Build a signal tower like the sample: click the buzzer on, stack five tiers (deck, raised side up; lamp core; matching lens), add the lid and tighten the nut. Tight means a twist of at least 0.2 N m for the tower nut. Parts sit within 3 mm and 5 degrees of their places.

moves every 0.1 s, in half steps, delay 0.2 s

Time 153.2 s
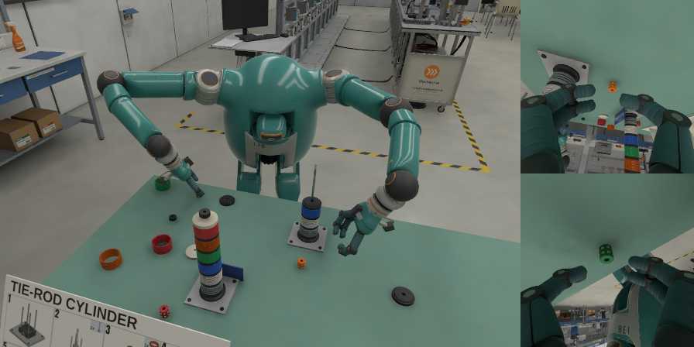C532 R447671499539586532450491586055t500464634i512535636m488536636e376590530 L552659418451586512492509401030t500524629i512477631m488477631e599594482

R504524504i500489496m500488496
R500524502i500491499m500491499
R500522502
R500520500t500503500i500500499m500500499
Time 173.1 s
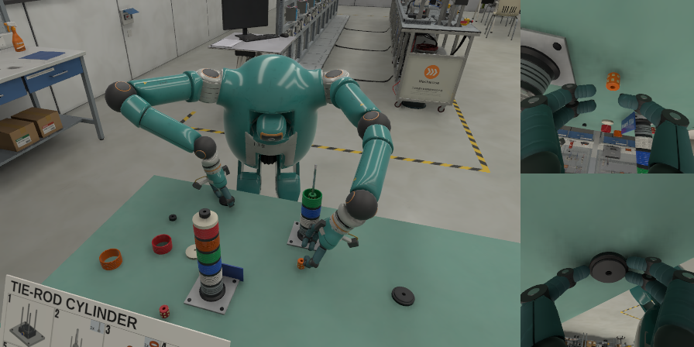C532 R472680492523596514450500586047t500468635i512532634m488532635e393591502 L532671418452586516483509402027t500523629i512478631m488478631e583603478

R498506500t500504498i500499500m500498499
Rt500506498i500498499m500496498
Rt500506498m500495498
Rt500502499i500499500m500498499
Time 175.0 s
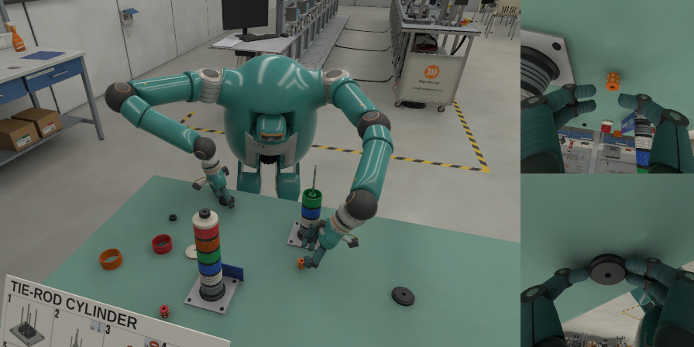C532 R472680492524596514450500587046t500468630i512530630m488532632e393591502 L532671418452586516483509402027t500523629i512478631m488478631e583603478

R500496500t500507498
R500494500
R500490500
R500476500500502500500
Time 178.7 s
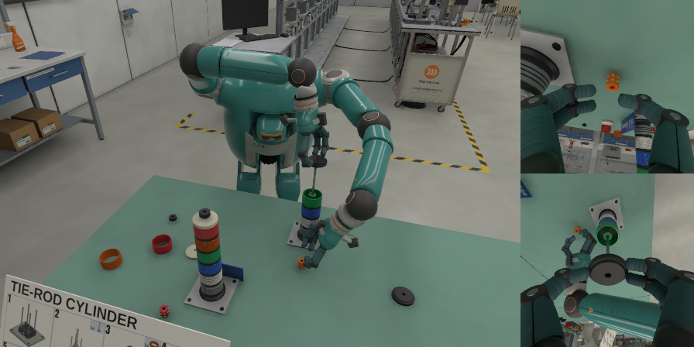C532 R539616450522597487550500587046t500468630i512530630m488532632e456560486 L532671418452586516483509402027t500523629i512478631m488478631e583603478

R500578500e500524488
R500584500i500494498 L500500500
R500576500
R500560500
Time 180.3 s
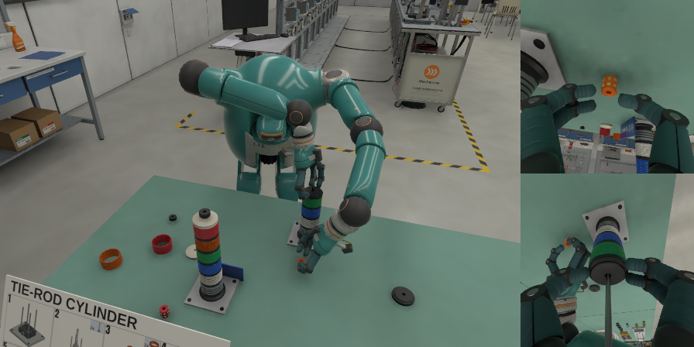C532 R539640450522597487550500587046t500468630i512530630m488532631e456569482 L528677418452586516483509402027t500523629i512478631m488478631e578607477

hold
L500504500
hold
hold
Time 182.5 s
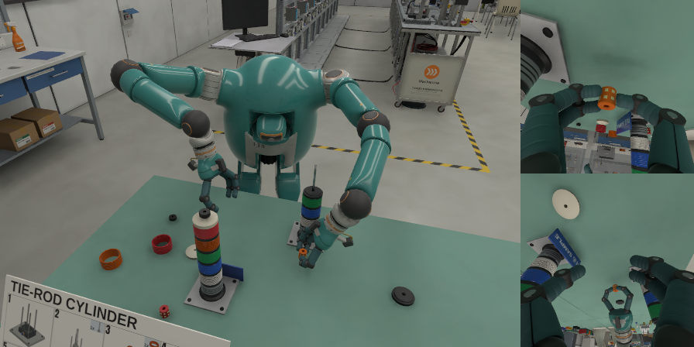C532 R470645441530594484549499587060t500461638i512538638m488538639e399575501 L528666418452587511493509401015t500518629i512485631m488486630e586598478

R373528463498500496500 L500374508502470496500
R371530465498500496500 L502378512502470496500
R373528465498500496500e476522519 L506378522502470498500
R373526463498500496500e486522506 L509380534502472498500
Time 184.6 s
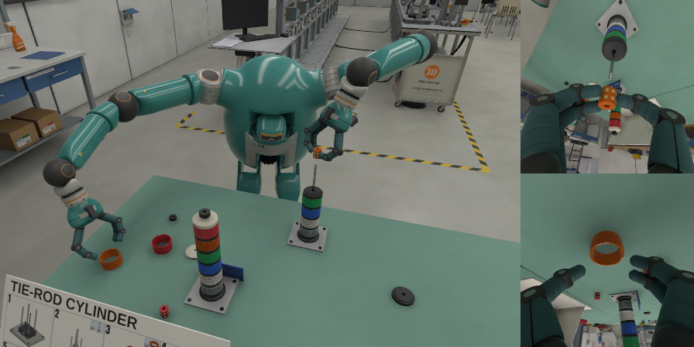C532 R398667419539590480549498587060t500461638i512538638m488538639e393598501 L536612447459590485550509414015t500518630i512486631m488486630e615554507

L500548500
L500568500
L500578500t500495498i500506497m500503499
L500572500i500505497e498516486
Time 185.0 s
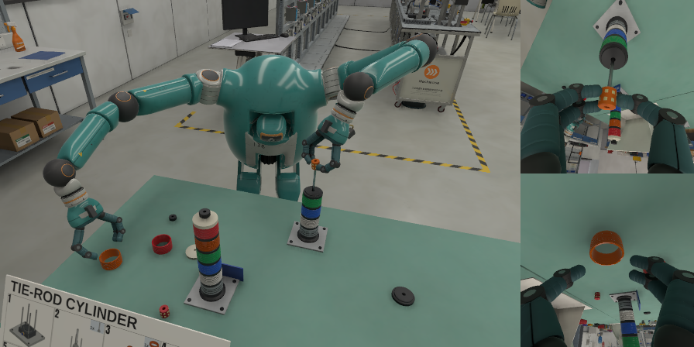C532 R398667419539590480549498587060t500461638i512538638m488538639e393598501 L536620447459590485550509414015t500518629i512486631m488487630e615556506

L500552500t500496498
L500534500
L500518500
hold
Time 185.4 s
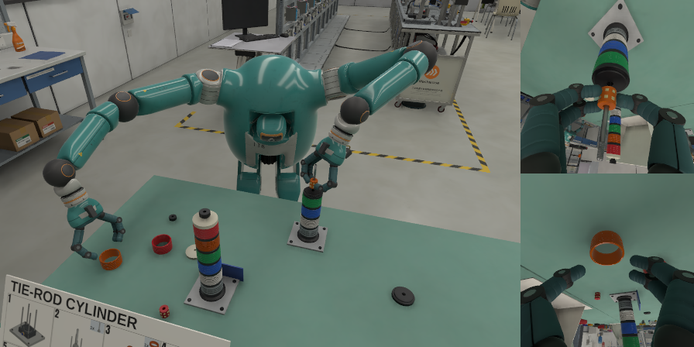C532 R398667419539590480549498587060t500461638i512538638m488538639e393598501 L536635447459590485550509414014t500518629i512485631m488487630e615560502

hold
R504510498
R506520498
R504534498
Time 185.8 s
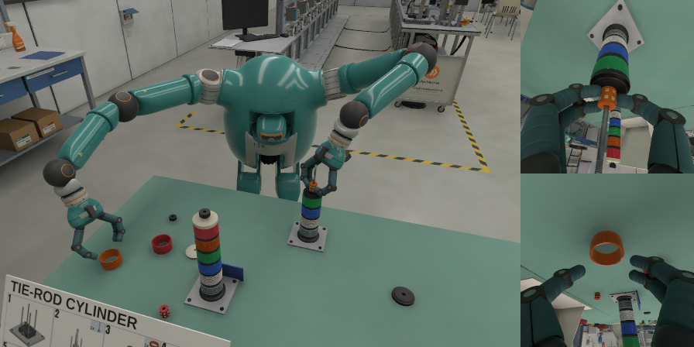C532 R398667419539590480549498587060t500461638i512538638m488538639e393598501 L536637447459590485550509414014t500518629i512485631m488487630e615560502

R500540500 Li500506497
R500536500
R500524500
R500514500 Lm500502499
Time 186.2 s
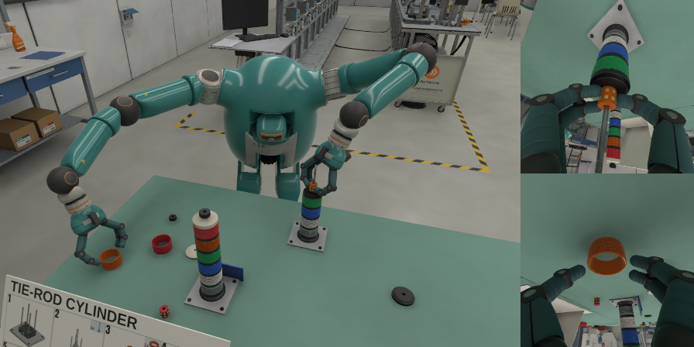C532 R398675419539590480549498587060t500461638i512538638m488538639e395603500 L536637447459590485550509414014t500518629i512485630m488487630e615560502

R500504500
hold
hold
hold
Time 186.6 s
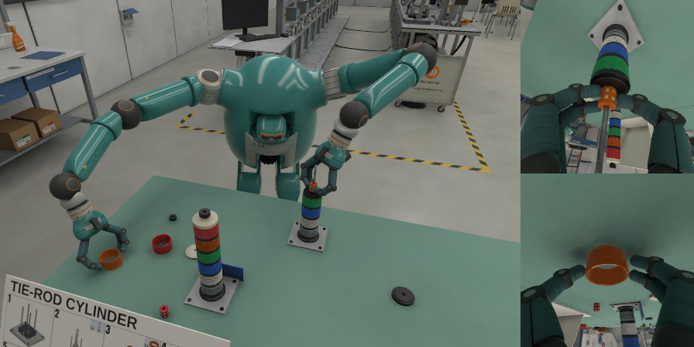C532 R398677419539590480550498587060t500461638i512538638m488538639e395604500 L536637447459590485550509414014t500518629i512485630m488487630e615560502

R500502500t500502497i500496494m500496494 Lt500497499i500504498m500501499
R500506500t500512492i500488492m500488492 L500500500t500499500i500502500m500501500
R500508500t500510494i500495498m500495498 Lt500501500i500499500m500499500
Rt500501500i500501502m500501502 L502496502t500502500i500498500m500498500
R500502500t500503501i500499503m500498502 L512484508t500503500i500496500m500496500
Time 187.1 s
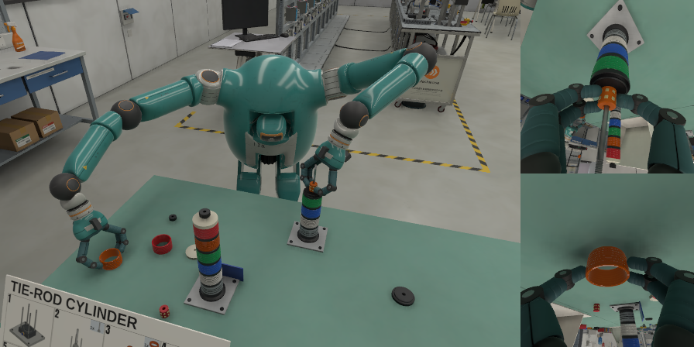C532 R398678419539590480550498587050t500466633i512532633m488533633e395605500 L536637447459590485550509414015t500518630i512485631m488487631e615560502

Rt500505500i500495500m500494500 L528474519t500504500i500495500m500495500
L553484541500498500500t500512500i500488500m500485499
R500494500t500506498i500494498m500494498 L571506562500494500500t500515504i500481506m500478506
R500474500 L558548575502484496500t500516510i500481511m500480511
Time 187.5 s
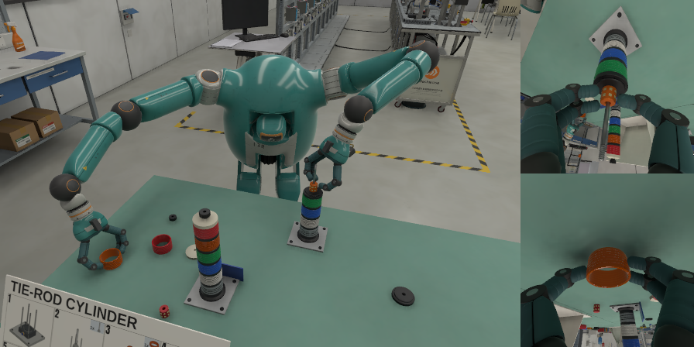C532 R398678419539590480550498587050t500466634i512533635m488534636e395605500 L543633452459590485551509414028t500524630i512479631m488480631e621560509

R506452500i500495498 L538580571504472494500
R532436501m500494498 L540586517504466494500t500505506i500494505m500495505e514524502
R566430505 L557572453504462494500
R600440506 L566554411504464492500
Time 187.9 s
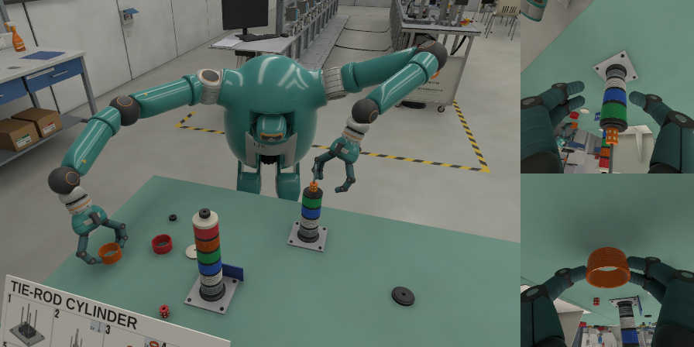C532 R401669419539590480549498587049t500466634i512532635m488533635e393598502 L554647463465591479566508425063t500540639i512460641m488460641e630564516

R622456507500500500500 L566538393504470492500
R628464509 L564528385504472494500
R630466511t500506498i500495498m500495498e514462494 L564526385502472494500t500501500
R632466511 L564526385502472494500
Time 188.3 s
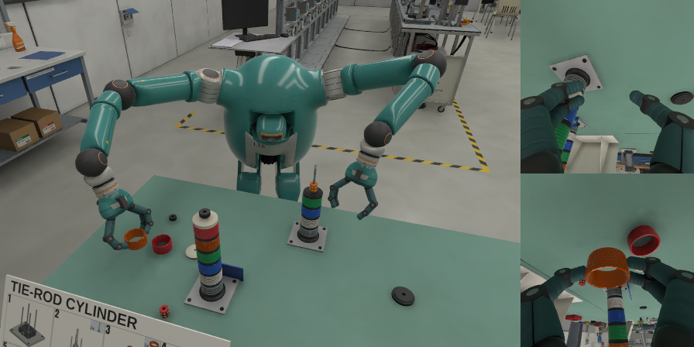C532 R426658421538590480550499587049t500466634i512532634m488533635e391588505 L568656441475594475582507443063t500540640i512460642m488460642e626569508

R632466509 L564526385502474494500e455532443
R632466509 L564526385502474494500
R628466509 L562526387502472494500
R616470510 L554528401502474494500
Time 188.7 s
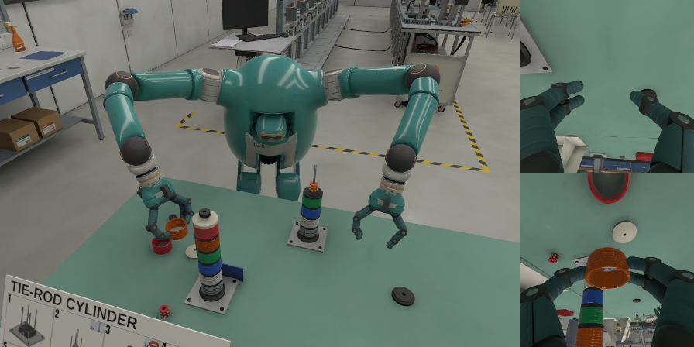C532 R451652423538590480549498587049t500466634i512532634m488533634e396583502 L580662419483595474591505459064t500541641i512460642m488460642e619574499

R602472508 L544526417500478494500
R598472508 L535528431500480496500
R610468510e559474469 L523536453500484496500
R626466509e575468466 L511538476500490496500
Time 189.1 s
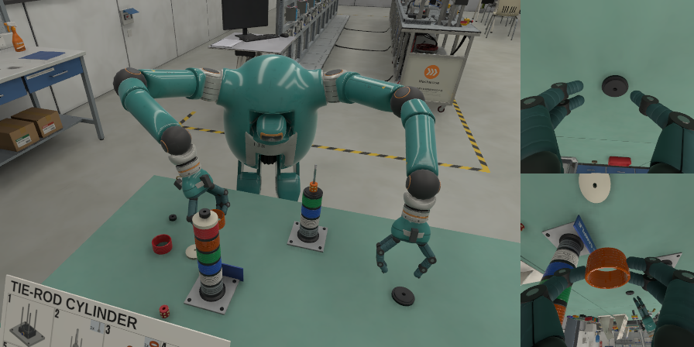C532 R475645425538591481549498587049t500466633i512532634m488533634e405578495 L592668399491596474597502476064t500541641i512460642m488460642e607587487

R632464509 L506522490498494498500
R630458511
R622446517498500500500
R611432524
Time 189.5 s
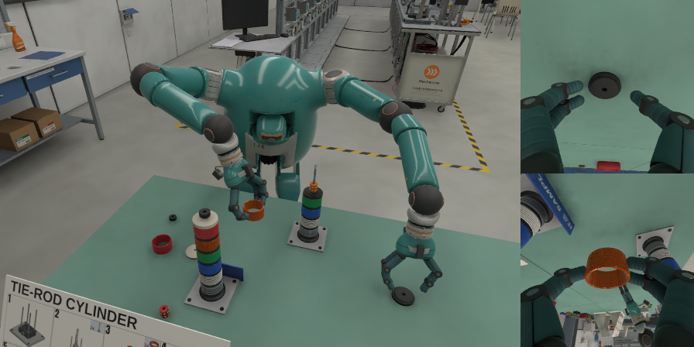C532 R502638428538591481549498587049t500466633i512532634m488533634e421573487 L594674394494596473599501483064t500541641i512460642m488460642e599597482

R589412530
R571398538
R561396553
R559420565t500506499i500495497m500495498
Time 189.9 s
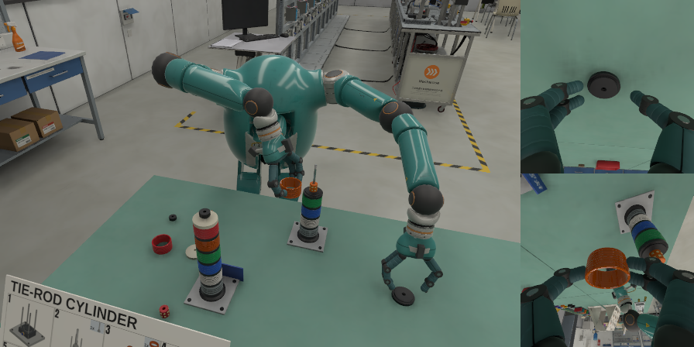C532 R524621434537591480549499587049t500466633i512532634m488532634e438565485 L594674394495596473599501483064t500541641i512460642m488460642e599597482

R559480569e534462517
R553542561e532484505
R531590533e520514490
R508608508e510536478
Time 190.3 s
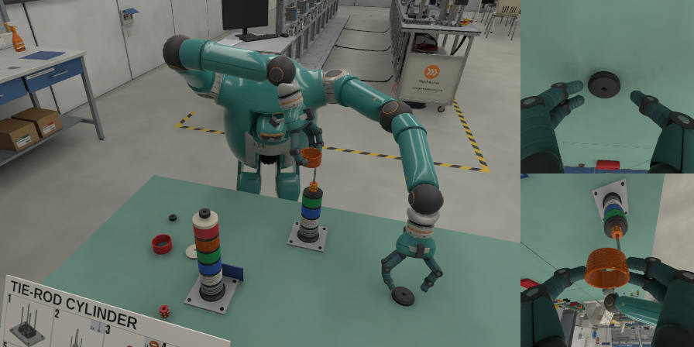C532 R537611448537591480549499587049t500465634i512531633m488532633e446554489 L594674394495596473599501483064t500541641i512460642m488460642e599597482

R500592498
R502556498500500500500
R502526500
hold
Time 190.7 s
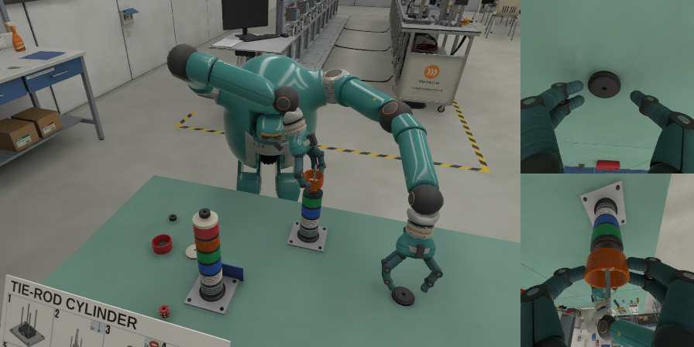C532 R539631450537591481549498587049t500465634i512531632m488532633e449560486 L594674394495596473599501483064t500541641i512460642m488460642e599597482

hold
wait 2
R502504498498500500500
R504510498496500500500
R502512500496500500500
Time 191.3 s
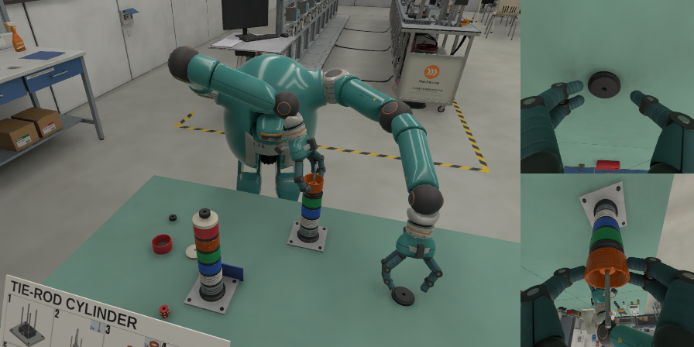C532 R539632450537591480550499587049t500465634i512531632m488532633e449561485 L594674394495596473599501483064t500541641i512460642m488460642e599597482

R500510500
R500508498
R500506500
hold
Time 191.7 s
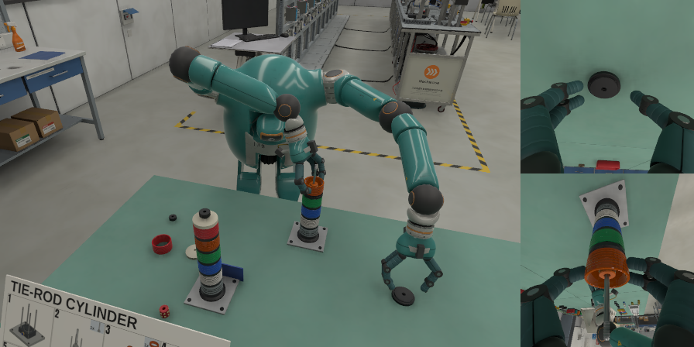C532 R540635449537590478550500587049t500465634i512531632m488532633e450561485 L594674394495596473599501483064t500541641i512460642m488460642e599597482

R500500500
hold
hold
L496506496t500498497i500504494m500504494
L492512494t500495495i500503497m500503497
